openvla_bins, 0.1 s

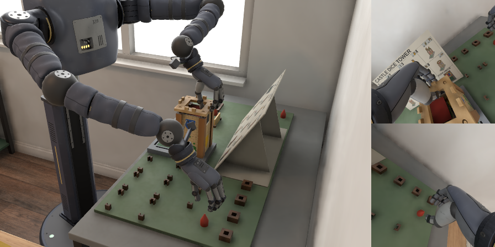R 57 211 1034, -2 88 48, 91 21 -35, 34, tips 15 22 125, 21 71 125, 4 72 125, -12 72 122, -28 73 109. L 79 -57 1279, 0 88 47, -91 -19 36, 21, tips 14 -23 124, 21 -59 126, 4 -59 126, -13 -58 122, -28 -54 109. Base. Camera 784, 2 -88 -48

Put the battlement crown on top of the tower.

128 128 128 128 128 128 91 128 128 128 128 128 128 128 128 128 128 128 128 128 128 128 128 130 129 128 128 128 17 128 128 128 128 128 128 128 128 128 128 128 128 128 128 128 128 128 128
